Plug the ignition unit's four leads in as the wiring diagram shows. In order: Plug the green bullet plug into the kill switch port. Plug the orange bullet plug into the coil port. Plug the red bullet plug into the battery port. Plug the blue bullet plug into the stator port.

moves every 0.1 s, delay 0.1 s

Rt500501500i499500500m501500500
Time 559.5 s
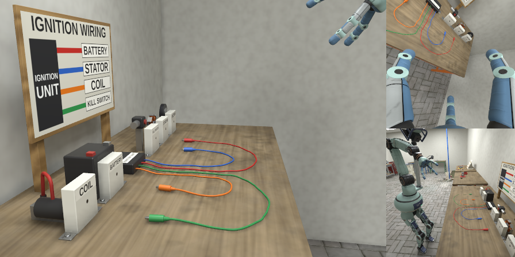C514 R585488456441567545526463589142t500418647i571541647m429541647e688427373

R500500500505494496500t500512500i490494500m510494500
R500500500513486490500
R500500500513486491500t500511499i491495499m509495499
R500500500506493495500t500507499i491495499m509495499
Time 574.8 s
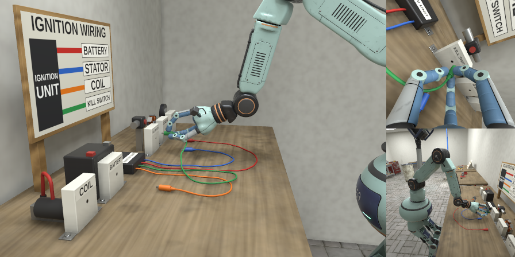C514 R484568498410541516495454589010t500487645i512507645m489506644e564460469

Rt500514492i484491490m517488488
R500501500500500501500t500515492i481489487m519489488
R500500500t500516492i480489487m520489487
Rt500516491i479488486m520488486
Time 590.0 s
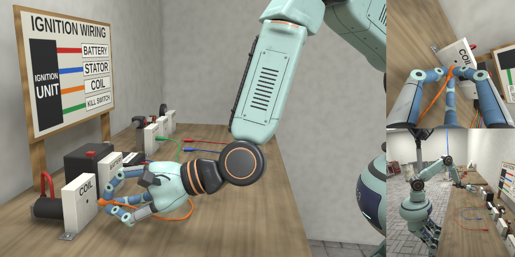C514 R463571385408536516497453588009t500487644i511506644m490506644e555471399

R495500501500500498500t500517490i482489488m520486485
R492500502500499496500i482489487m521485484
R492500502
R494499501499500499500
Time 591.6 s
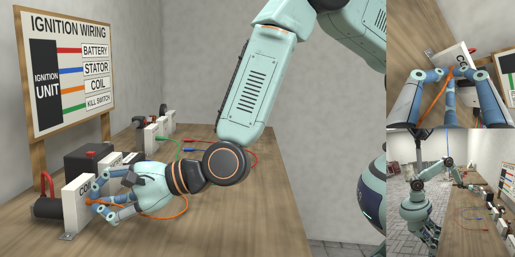C514 R457571386408535516497453588008t500487644i510506643m490505643e552474400

R495503501
R498502501
R500502500
R501502500
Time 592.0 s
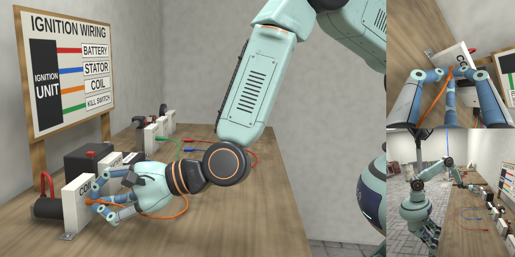C514 R457571386408535516497453588008t500488644i510506644m490506643e552474400

hold
hold
Rt500513493i483490489m516490489
Rt500499500i499500500m501500500
Rt500498500i502501500m498501500
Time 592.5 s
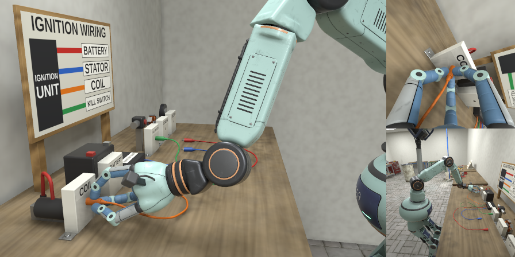C514 R457571386408535516497453588008t500487644i510506644m490506644e552474400

R500501500t500496500i504502500m497502500
hold
hold
Rt500501500m499500500
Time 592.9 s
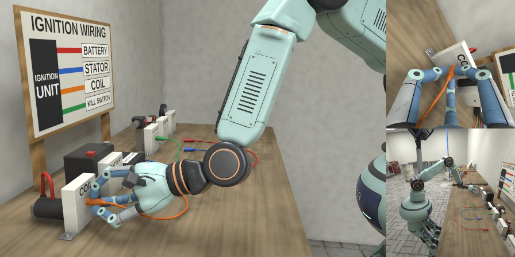C514 R457571386408536516497453588016t500484644i514508644m487508644e552474400

Rt500499501i502501501m497501501
Rt500496502i504502502m495502502
R501500500t500495502i504502502m495502502
R502499500t500496502m496502502
R502498500t500497501i502501501m497501501
R504494501
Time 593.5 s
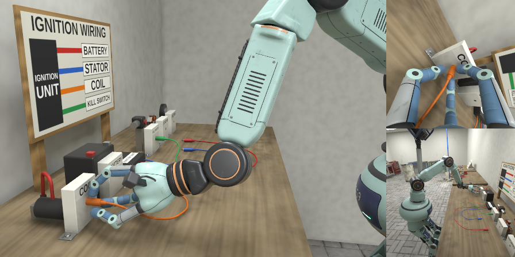C514 R457571386408536516497453588026t500479646i518511646m482511646e553474400

R508487503
R515483511499500499500
R522481522499500497500i501500500
R525483533500500497500
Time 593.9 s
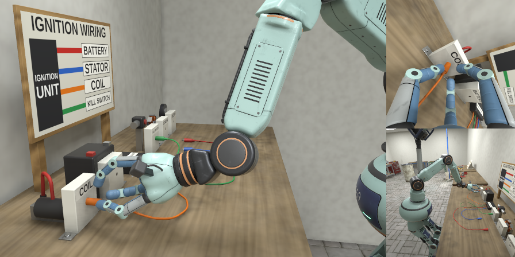C514 R461566388408536516497453588029t500477647i519511647m480511646e555468402

R526487540500499497500
R525491545500499496500
R523493547500500496500
R522495549499500497500
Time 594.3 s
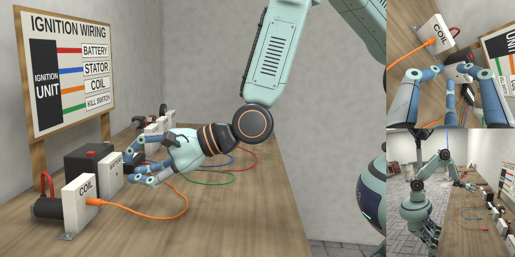C514 R473560405410541514493454588029t500477647i520511647m480511646e561455413

R520497549499500497500
R519498550500500496500
R518498551500500496500
R517499550500500497500
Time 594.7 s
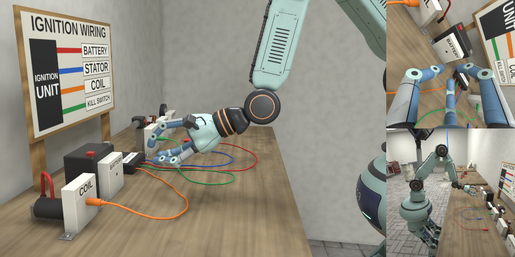C514 R482559426412546513490455589029t500477647i520511647m480511646e566448426

R517500551500499497500
R516501551500499496500
R515501551499500496500
R515502551499500497500
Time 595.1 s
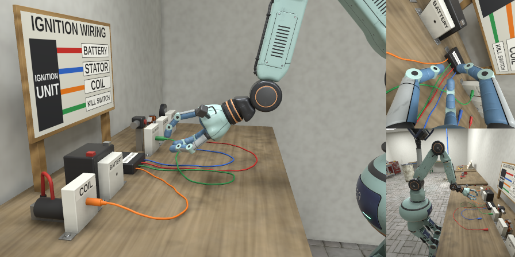C514 R489559448414550512487456589029t500477647i520511647m480511646e570444439

R514502551500500497500
R513503552500500496500
R513503551500499496500
R513504552500499497500
